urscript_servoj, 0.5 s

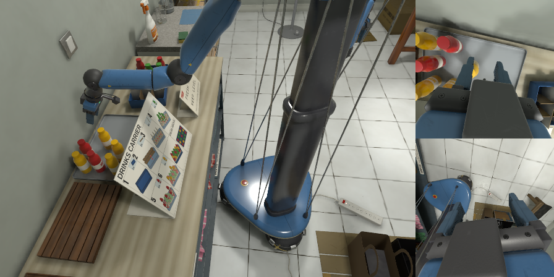R joints 49 4 110 0 -114 -49, 321 -495 974, 0 0 -100, 0 -100 0, 94. L joints 80 29 70 5 -75 -11, 202 822 971, 15 39 -91, 94 -34 1, 44. Torso joints 798. Base. Camera -736 491 1761, 64 -11 -76, -25 -96 -7
servoj([0.8592, 0.0734, 1.9153, -0.0009, -1.9892, -0.8598]) # right
rq_move(0) # right
servoj([1.4009, 0.5063, 1.2180, 0.0826, -1.3047, -0.1846]) # left
rq_move(137) # left
set_torso([0.798])
set_base([0.000, 0.000, 0.0000])

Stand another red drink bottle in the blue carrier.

servoj([0.8588, 0.0749, 1.9123, -0.0015, -1.9880, -0.8596]) # right
servoj([1.5536, 0.6859, 0.8519, 0.1700, -1.1075, -0.3758]) # left
set_base([0.000, 0.000, 0.0001])
